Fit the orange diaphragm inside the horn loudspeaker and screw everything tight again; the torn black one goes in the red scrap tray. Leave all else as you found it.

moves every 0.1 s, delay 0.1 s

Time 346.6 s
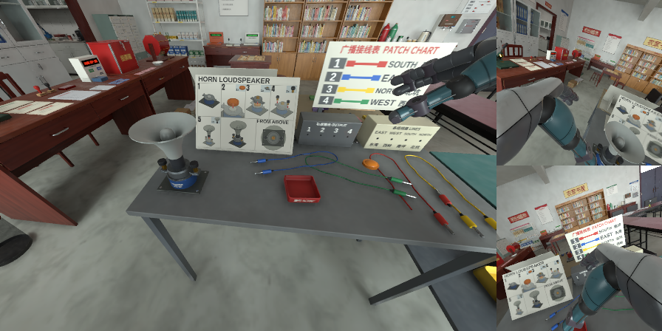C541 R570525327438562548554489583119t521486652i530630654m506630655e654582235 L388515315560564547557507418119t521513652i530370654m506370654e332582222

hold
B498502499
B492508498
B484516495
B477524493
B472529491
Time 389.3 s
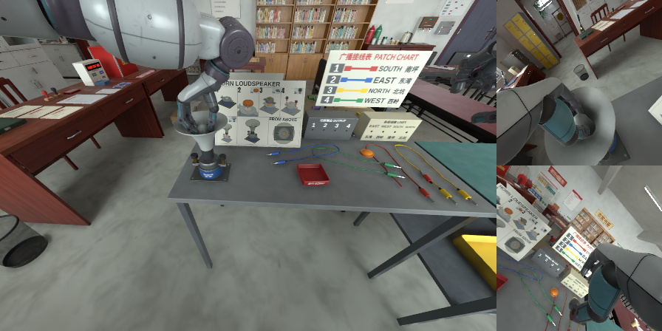C541 R615531335519591537503461592040t522517645i522599647m509554593e666553215 L463564375501600500600499505026t525466653i529418654m505421654e396489318

hold
L500499500
L501496500500501500500t502462485
L501490500500502500500
L500485499500512500500
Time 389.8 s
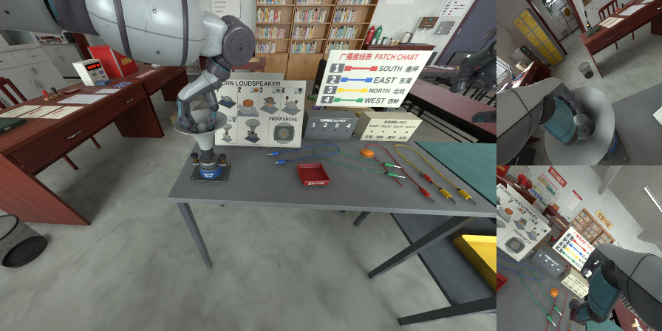C541 R615531335519591537503461592040t522517645i522599647m509554593e666553215 L463563376500600500600500508026t525466653i530418654m505421654e398488318

L501484499500525500500e487491489
L509487496500532500500t501462485e488490489
L521493492500534500500e493492492
L537498488500538500500e498495496
L550500484500543499500e501496498
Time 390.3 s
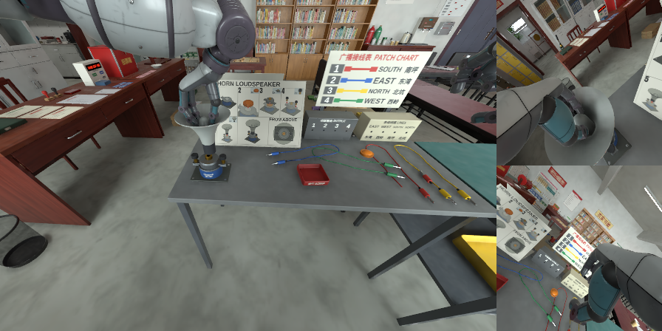C541 R615531335519591538503461592040t522517645i522599647m509554593e666553215 L467558374500600500594500466026t523466653i530418654m505421654e394484315

L559501481500548499500e501502502
L563502479500552499500e498517508
L562507479500554499500e494523509
L558514481500555498500e492522507
L551523483499556498500e488526506
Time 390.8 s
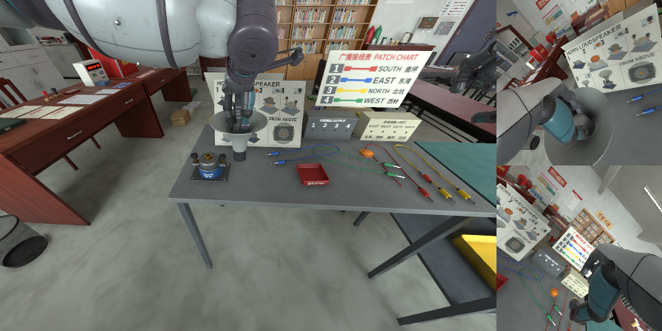C541 R615531335519591538503461592040t522517645i522599647m509554593e666553215 L497559364498600500532501405026t522466653i530418654m505421654e394488317

L543531485499555497500e484533506
L530536489499551497500e480537504
L518534494499548497500t502463486e479535501
L509530497499543497500e481533500
L503524499499537497500e484527499
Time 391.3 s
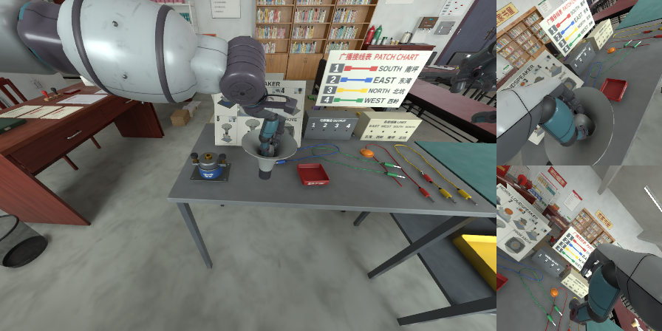C541 R615531335519591538503461592040t522517645i522599647m509554593e666553215 L517575357497600500439499421026t522466653i530418654m505420654e388503320

L500520500499529498500e489523500
L500515501499521498500e494518501
L500512500499513498500e496514501
L500510500e498509501
L500507499e500505501
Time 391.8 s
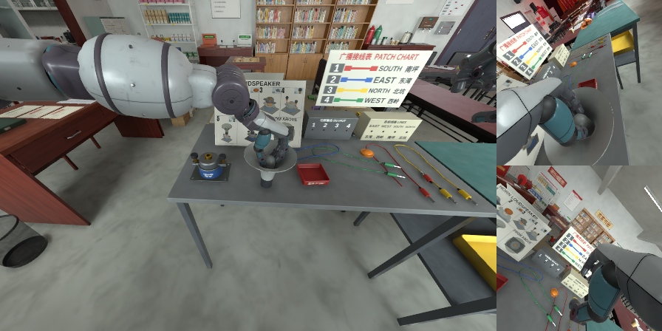C541 R615531335519591538503461592040t522517645i522599647m509554593e666553215 L518585357499600501409500459026t521466653i530418654m505420654e384513320

Le501503501
L500505500
hold
Lt502465488i499523492
Lt501482495i499511496m501507497
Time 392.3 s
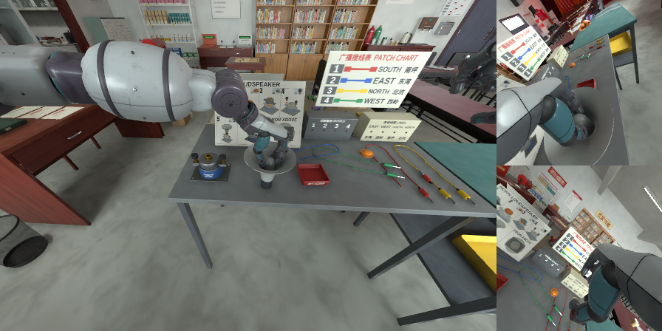C541 R615532335519591538503461592040t522517645i522599647m509554593e666553215 L518586357500600501409501459026t521466653i530418654m505420654e384515321

L500503500t501500500i500500501m500501500
L500502500t501500500i500499500m500499500
L501501500
L501499500t500499500i500499500m500499500
L500497500t500500499i500499500m500498500
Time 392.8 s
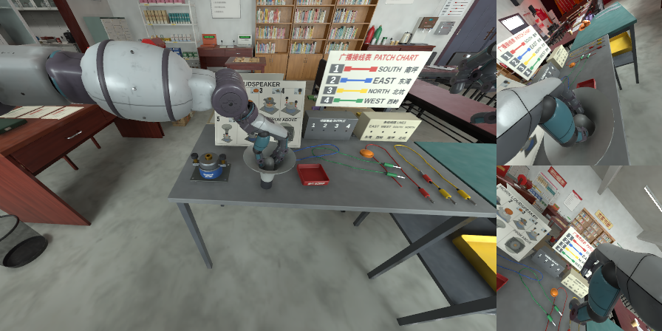C541 R615532335519591538503461592040t522517645i522599647m509554593e666553215 L518586357500600500409500459030t521469653i530417655m505419654e383515321

L500494500t500504499i500495500m500494500
L500490500t500507500i500492500m501491500
L500488500t500506500i500494500m501493500
L500486500t500502501i500498500e502489498
L500486500500506500500e501495499
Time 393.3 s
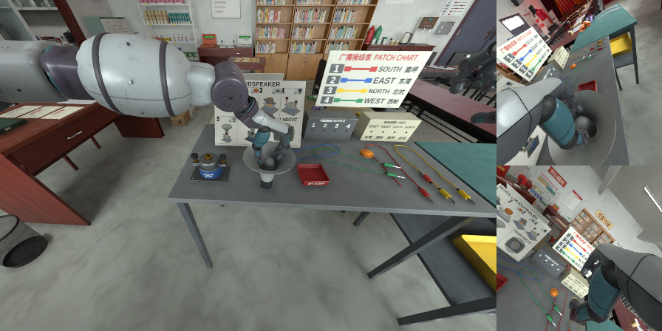C541 R615531335519591538503461592040t522517645i522599647m509554593e666553215 L518582357500600500409500459043t521474653i530410655m505411654e383514320

L500487500500516500500t501498500e499506501
L499489501500525500500t500495500i500504500m500504500e502512504
L497489502500531500500t501494499i499503499m500501499
L494488503499534500500t500499500i500501500m500501500
L484490507499536501500t500499500i500502500m500502500
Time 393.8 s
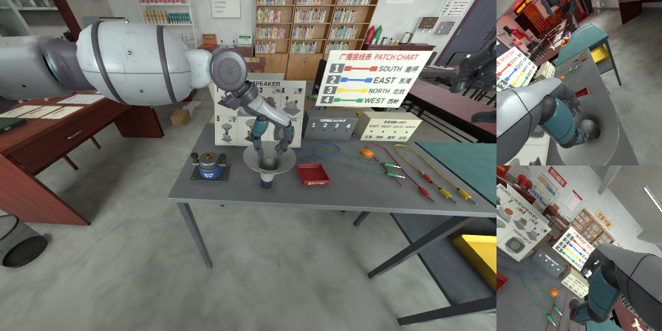C541 R615531335519591538503461592040t522517645i522599647m509554593e666553215 L517574357500600501400500491037t521471653i530413655m506412654e384516321

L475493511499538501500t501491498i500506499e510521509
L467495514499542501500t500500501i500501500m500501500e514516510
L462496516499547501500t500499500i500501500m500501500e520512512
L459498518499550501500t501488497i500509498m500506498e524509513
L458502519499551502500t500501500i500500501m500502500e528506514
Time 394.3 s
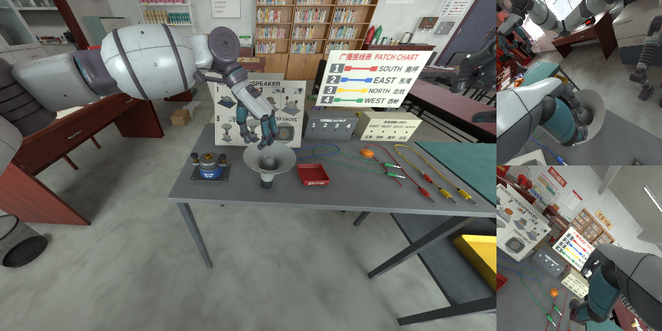C541 R615531335519591538503461592040t522517645i522599647m509554593e666553215 L503570363501600502421500561033t522468653i530415654m506414654e390526326

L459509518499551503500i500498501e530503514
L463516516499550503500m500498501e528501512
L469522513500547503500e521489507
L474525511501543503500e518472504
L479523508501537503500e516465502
